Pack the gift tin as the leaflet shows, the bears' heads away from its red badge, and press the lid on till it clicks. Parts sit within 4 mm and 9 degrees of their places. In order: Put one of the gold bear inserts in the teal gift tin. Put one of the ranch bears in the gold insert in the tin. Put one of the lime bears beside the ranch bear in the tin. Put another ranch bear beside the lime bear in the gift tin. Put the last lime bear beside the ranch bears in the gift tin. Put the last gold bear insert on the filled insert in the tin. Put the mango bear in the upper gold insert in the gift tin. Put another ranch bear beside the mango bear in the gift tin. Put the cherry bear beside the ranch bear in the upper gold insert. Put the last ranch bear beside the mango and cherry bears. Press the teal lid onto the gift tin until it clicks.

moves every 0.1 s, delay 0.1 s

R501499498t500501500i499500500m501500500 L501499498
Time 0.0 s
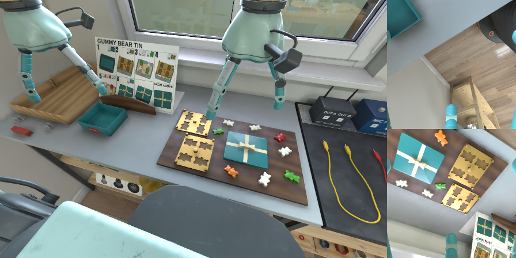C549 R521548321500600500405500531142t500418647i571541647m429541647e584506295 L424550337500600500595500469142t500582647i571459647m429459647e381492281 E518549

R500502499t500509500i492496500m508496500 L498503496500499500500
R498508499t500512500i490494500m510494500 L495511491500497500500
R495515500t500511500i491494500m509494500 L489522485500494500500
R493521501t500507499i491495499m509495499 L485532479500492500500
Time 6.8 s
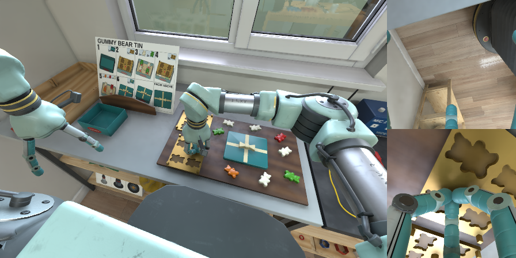C549 R500621336500600500404500528001t500493646i509505645m493505646e566556312 L411587314500600500600500499142t500582647i571459647m429459647e363515264 E518549

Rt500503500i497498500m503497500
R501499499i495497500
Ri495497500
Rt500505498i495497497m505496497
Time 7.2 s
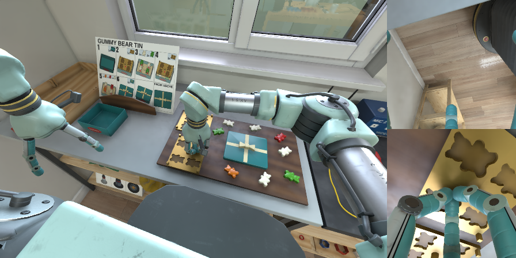C549 R500621336500600500404500528000t500493647i508505647m494504647e566556312 L411587315500600500600500499142t500582647i571459647m429459647e363515264 E518549

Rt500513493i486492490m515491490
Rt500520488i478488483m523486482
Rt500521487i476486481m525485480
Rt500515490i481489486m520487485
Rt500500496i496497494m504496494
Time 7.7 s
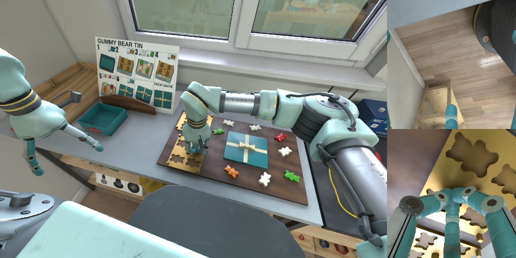C549 R500621336500600500404500528000t500495647i506504646m495504647e566556312 L411587315500600500600500499142t500582647i571459647m429459647e363515264 E518549

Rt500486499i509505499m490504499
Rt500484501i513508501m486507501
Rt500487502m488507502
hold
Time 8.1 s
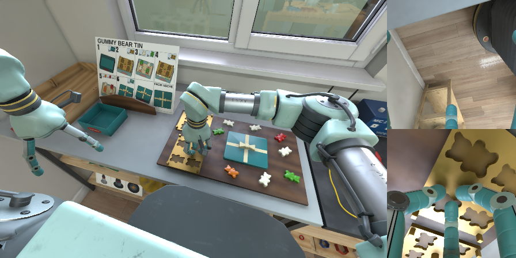C549 R500621336500600500404500528022t500480646i517510646m484509646e566556312 L411587314500600500600500499142t500582647i571459647m429459647e363515264 E518549

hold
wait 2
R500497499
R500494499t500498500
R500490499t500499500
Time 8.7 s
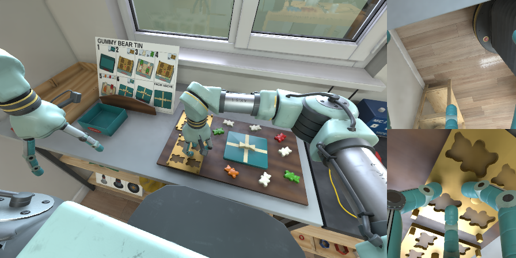C549 R500621336500600500404500528028t500478647i519511647m481511647e566555312 L411587315500600500600500499142t500582647i571459647m429459647e363515264 E518549

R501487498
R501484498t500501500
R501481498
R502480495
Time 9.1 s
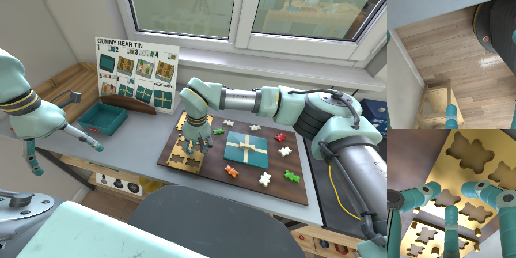C549 R500617336500600500404500528028t500478647i519511647m481511647e566552312 L411587314500600500600500499142t500582647i571459647m429459647e363515264 E518549

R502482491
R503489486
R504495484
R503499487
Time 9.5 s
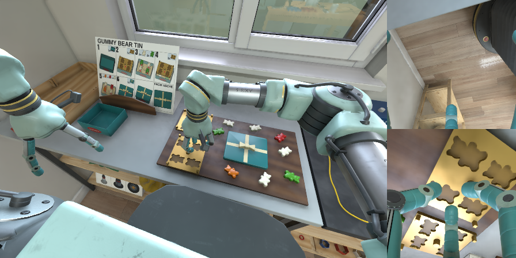C549 R500612333500600501404500528028t500478647i519511647m481511647e568550312 L411587314500600500600500499142t500582647i571459647m429459647e363515264 E518549

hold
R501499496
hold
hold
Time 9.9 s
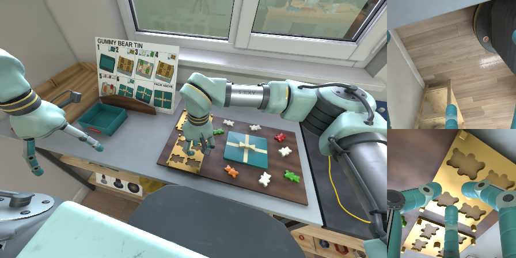C549 R501612331500600500404500528028t500478647i519511647m481511647e569550311 L411587315500600500600500499142t500582647i571459647m429459647e363515264 E518549

hold
B500502502
B501508507
B503517515
B504527524
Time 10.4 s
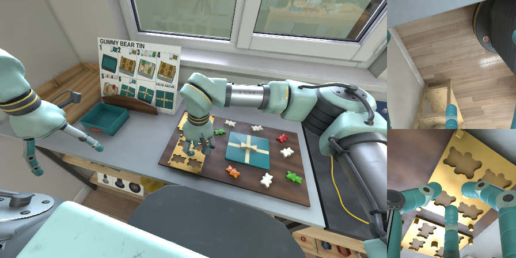C549 R500612331499600501404499528028t500478647i519511647m481511647e566550312 L410587315500600500600500499142t500582647i571459647m429459647e361515265 E518549

B504536531
B505543538
B505549543
B505553547
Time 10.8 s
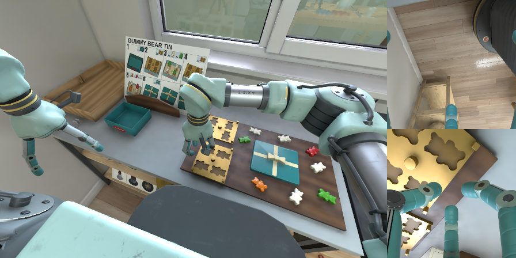C549 R500612330500600500404500528028t500478647i519511647m481511647e568550311 L410587315500600500600500499142t500582647i571459647m429459647e363515263 E518549

B506556550
B506558552
B506558551
B506557550
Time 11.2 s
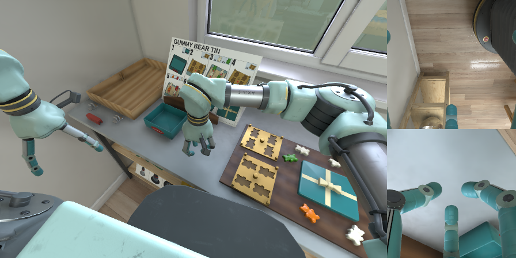C549 R500612330500600500404500528028t500478647i519511647m481511647e568550311 L411587314500600500600500499142t500582647i571459647m429459647e363515263 E518549

B506553547
B505549543
B504543538
B504535532
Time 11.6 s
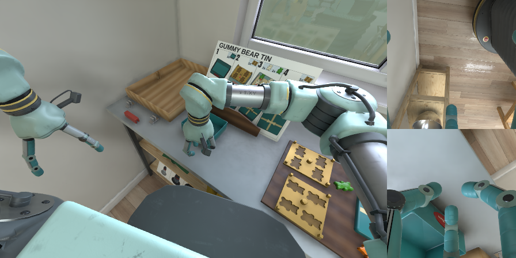C549 R501612330500600500404500528028t500478647i519511647m481511647e570550311 L412587314501600500600499499142t500582647i571459647m429459647e364515263 E518549

B504527524
B503518516
B501509508
hold
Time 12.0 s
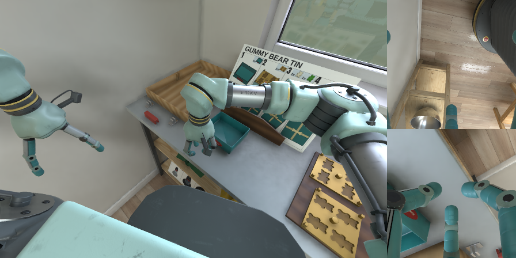C549 R502612330500600500404500528028t500478647i519511647m481511647e571550310 L412587314501600500600499499142t500582647i571459647m429459647e365515263 E518549

hold
hold
hold
hold
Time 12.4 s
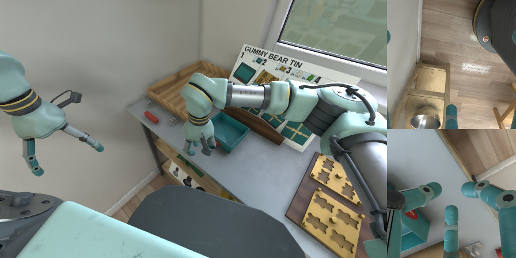C549 R501612331500600500404500528028t500478647i519511647m481511647e568550312 L411587315500600500600500499142t500582647i571459647m429459647e363515264 E518549

hold
hold
hold
hold
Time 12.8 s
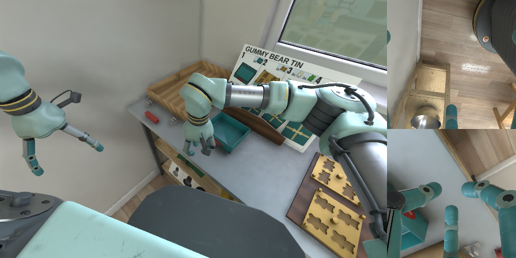C549 R501612330500600500404500528028t500478647i519511647m481511647e569550311 L411587314500600500600500499142t500582647i571459647m429459647e363515264 E518549

hold
hold
hold
E489500
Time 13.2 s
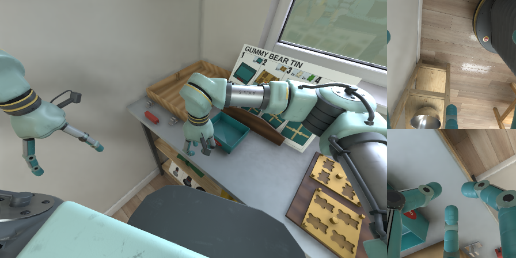C549 R501612331500600500404500528028t500478647i519511647m481511647e569550311 L411587315500600500600500499142t500582647i571459647m429459647e363515264 E518549

E464501
E431502
E398503
E374503
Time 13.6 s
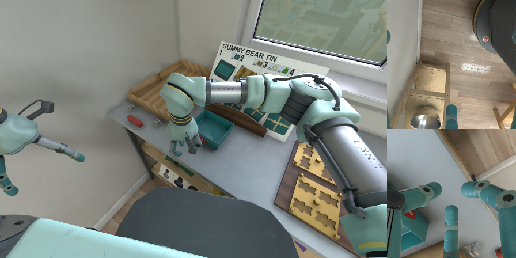C549 R478612329500600500400500505028t500478647i519511647m481511647e549550326 L395587292500600500597500522142t500582647i571459647m429459647e360515232 E504549

E363503
E367503
E386503
E417502
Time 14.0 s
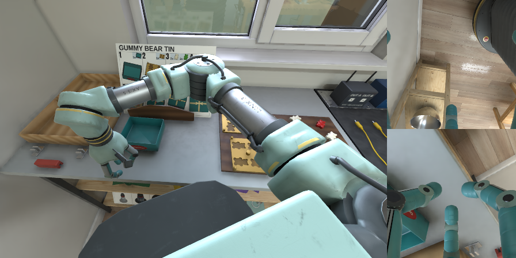C550 R435612308500600500410500456028t500478647i519511647m481511647e498550340 L380587235500600500574500567142t500582647i571459647m429459647e379515166 E475550

hold
hold
hold
hold
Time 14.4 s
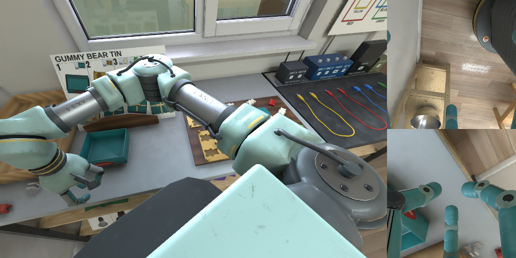C550 R420611292500600500422500437028t500478647i519511647m481511647e475550337 L382587210500600500558500581142t500582647i571459647m429459647e397515142 E463550

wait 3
R511497509
R522496519
R535494532
R543493540500499500500
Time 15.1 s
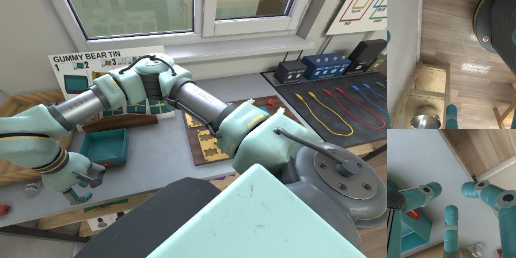C550 R424611296500600500422500437028t500478647i519511647m481511647e481549342 L383587209500600500558499582142t500582647i571459647m429459647e397515142 E463550

R548493545
R549493546
R550494545500499500500
R549494545
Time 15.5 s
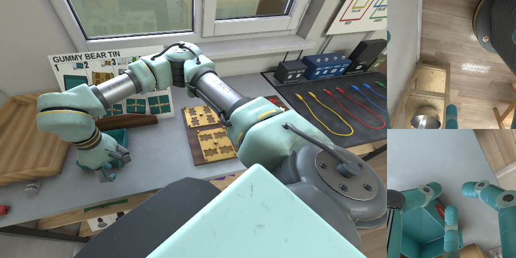C550 R439609311499600500423499437028t500478647i519511647m481511647e499547354 L382587209500600500558500582142t500582647i571459647m429459647e397515141 E463550

R550495546500499499500
R550496546500499499500
R550498546
R549498546500499500500
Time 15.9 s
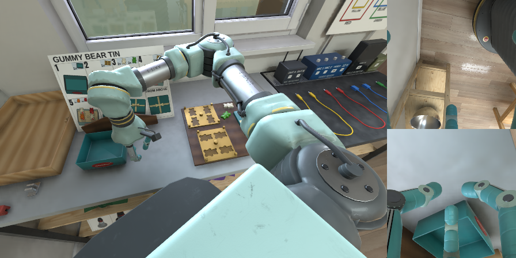C550 R456608327499600500423499436028t500478647i519511647m481511647e521545361 L382587209500600500558500582142t500582647i571459647m429459647e397515141 E463550

R549498546
R549499546
R550500546501499499500
R550501546
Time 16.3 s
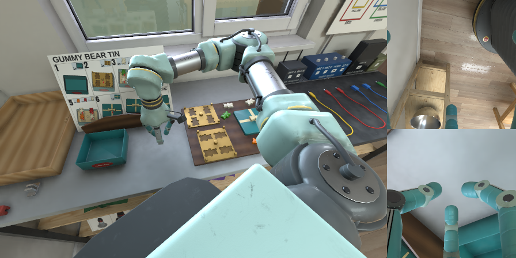C550 R472608342499600500424499435028t500478647i519511647m481511647e542544363 L382587209500600500558500582142t500582647i571459647m429459647e397515141 E463550

R550502546
R550503546500499500500
R549503546
R549504545500499500500e543498488
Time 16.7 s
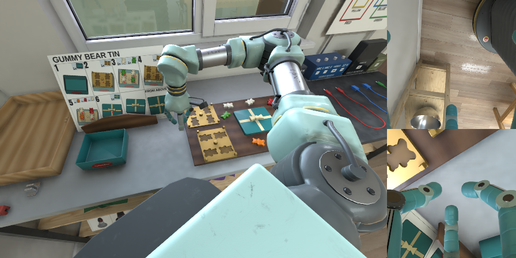C550 R488609358500600500425500434028t500478647i519511647m481511647e561544360 L382587209500600500558500582142t500582647i571459647m429459647e396515141 E463550

R548504544
R547504543501499500500
R540504537
R532503529
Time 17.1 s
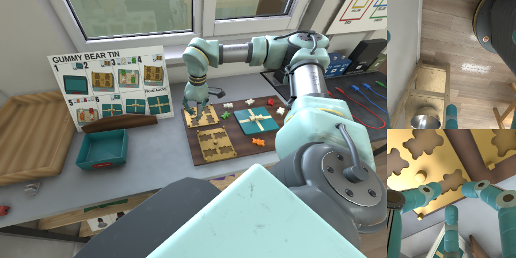C550 R504611374499600500426499433028t500478647i519511647m481511647e574544355 L382587209500600500558500582142t500582647i571459647m429459647e396515141 E463550

R519501517
R509500508500500499500
hold
hold
